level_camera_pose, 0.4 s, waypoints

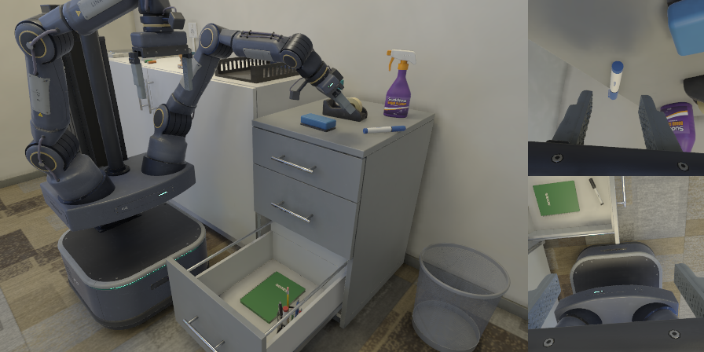R -225 157 791, 0 100 0, -70 0 -72, 110. L 242 253 995, 69 71 12, -17 0 99, 44. Camera 1041, 0 43 90, 100 1 0
R444539448500600500430500428110 L561563499569571512483500599044

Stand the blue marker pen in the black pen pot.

L578581502
